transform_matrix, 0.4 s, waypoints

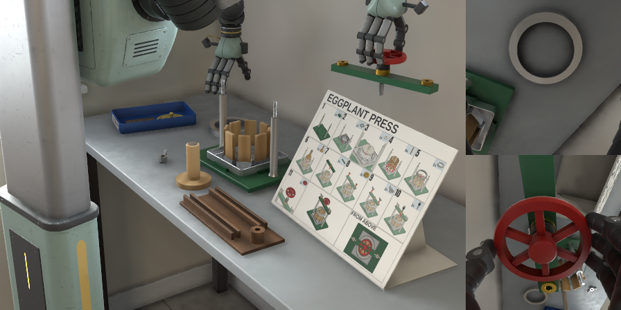R 584 -320 363, 0 0 -100, -100 0 0, 93, tips 0 -57 145, 23 48 146, 0 54 146, -23 50 147. L 667 250 146, -1 -1 -100, 98 19 -1, 126, tips 0 89 137, 23 -87 139, 0 -87 139, -23 -87 139. Base. Camera -758 -1176 780, 65 65 -39, 71 -71 0
right matrix: -0.001 -1.000 -0.003 0.584 -1.000 0.001 0.003 -0.320 -0.003 0.003 -1.000 0.363; gripper: 0.093; thumb: 0.000 -0.057 0.145; index: 0.023 0.048 0.146; middle: 0.000 0.054 0.146; ring: -0.023 0.050 0.147
left matrix: -0.193 0.981 -0.011 0.667 0.981 0.193 -0.012 0.250 -0.010 -0.013 -1.000 0.146; gripper: 0.126; thumb: 0.000 0.089 0.137; index: 0.023 -0.087 0.139; middle: 0.000 -0.087 0.139; ring: -0.023 -0.087 0.139
base: 0.000 0.000 0.000

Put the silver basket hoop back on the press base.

right matrix: -0.010 -1.000 -0.003 0.582 -1.000 0.010 0.005 -0.323 -0.005 0.003 -1.000 0.367; gripper: 0.078; thumb: 0.000 -0.018 0.141; index: 0.023 0.028 0.145; middle: 0.000 0.033 0.145; ring: -0.023 0.030 0.146
left matrix: -0.192 0.981 -0.010 0.666 0.981 0.192 -0.011 0.247 -0.009 -0.012 -1.000 0.148; thumb: 0.000 0.088 0.137
